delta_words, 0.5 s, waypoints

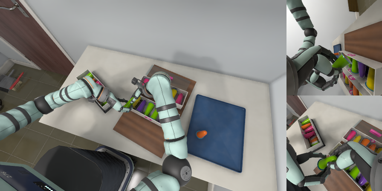R -80 576 246, -66 62 -43, 6 61 79, 18, tips 13 24 104, 17 54 105, 3 54 105. L -103 589 229, 57 75 32, -57 8 82, 25, tips 12 -20 104, 18 -57 106, 3 -57 105. Base. Camera 760, -4 91 42, 100 5 0

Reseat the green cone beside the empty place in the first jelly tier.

R right 1 up 1 open 4t500498500i500501500m500501500 L up 1 close 17t501487497i500508498m500504499 B500500500
